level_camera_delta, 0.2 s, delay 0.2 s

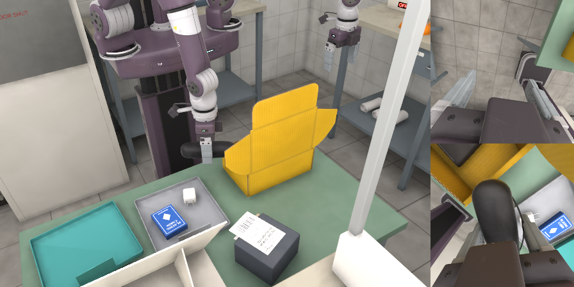R -63 632 786, -1 100 -1, -1 -1 -100, 69. L 391 529 1098, 0 100 0, -89 0 -46, 94. Base. Camera 1579, -4 61 79, 100 7 0

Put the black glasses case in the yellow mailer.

R600501533501469500490 L500500500 B500500500
